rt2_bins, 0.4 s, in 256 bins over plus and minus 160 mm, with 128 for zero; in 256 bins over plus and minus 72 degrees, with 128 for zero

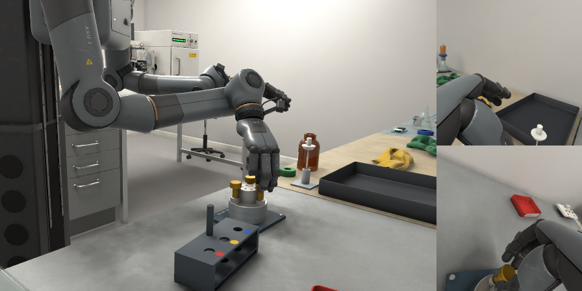R 471 -213 96, 1 0 -100, 19 -98 0, 27, tips 17 25 124, 26 69 124, 6 68 124, -13 41 67. L 541 152 216, 43 -64 -64, -90 -29 -32, 96, tips 17 13 122, 29 -106 123, 6 -107 125, -18 -107 121. Base. Camera 342 -971 337, 4 98 -21, 100 -3 4

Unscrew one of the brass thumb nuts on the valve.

0 128 128 129 128 128 131 208 128 132 128 128 125 128 128 124 128 128 128 128 128 128 128 128 128 128 0 128 128 128 128 128 128 128 128 128 128 128 128 128 128 128
